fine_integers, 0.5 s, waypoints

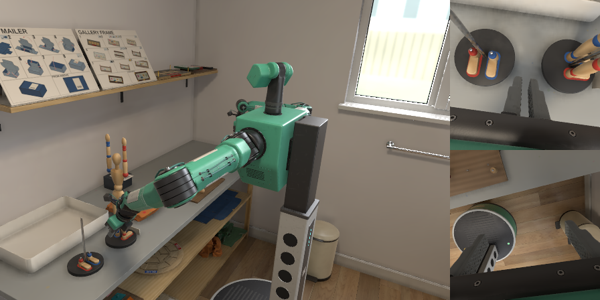R 419 -457 280, 0 0 -100, 0 -100 0, 110. L 476 526 126, 55 0 -84, 0 -100 0, 10. Base. Camera -449 1342 927, 45 -83 -34, -87 -49 6
41923,-45703,27953,-31411,-2,42,11000,47574,52650,12565,30091,-42,8980,1035,0,0,0

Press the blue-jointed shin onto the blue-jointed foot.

41950,-45729,27935,-31416,-2,54,11000,42622,36184,13447,28995,-1619,10594,1035,1,0,3
